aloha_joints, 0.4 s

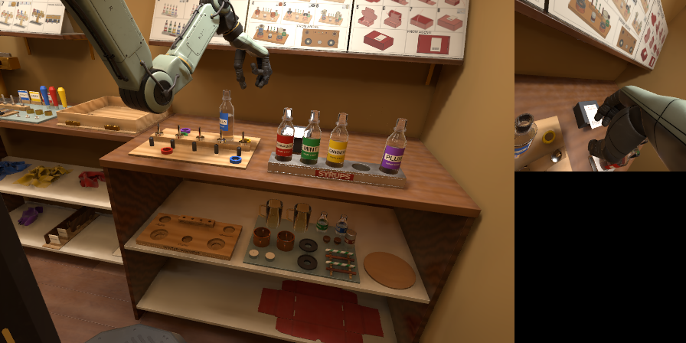R joints -16 22 109 -22 -97 26, 663 101 260, 4 -1 -100, 94 -34 4, 39, tips 19 27 148, 31 85 150, 8 85 150, -13 48 79. Torso joints 787. Base. Camera -76 -617 439, 66 60 -45, 69 -72 4
[-0.276, 0.381, 1.907, -0.383, -1.688, 0.458, 0.34, 0.019, 0.027, 0.148, 0.031, 0.085, 0.150, 0.008, 0.085, 0.150, -0.013, 0.048, 0.079, 0.787, 0.000, 0.000, 0.000]

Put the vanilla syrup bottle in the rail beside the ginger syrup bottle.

[-0.465, 0.463, 1.750, -0.520, -1.710, 0.671, 0.34, 0.020, 0.027, 0.148, 0.031, 0.085, 0.150, 0.008, 0.085, 0.150, -0.013, 0.049, 0.079, 0.787, 0.000, 0.000, 0.000]
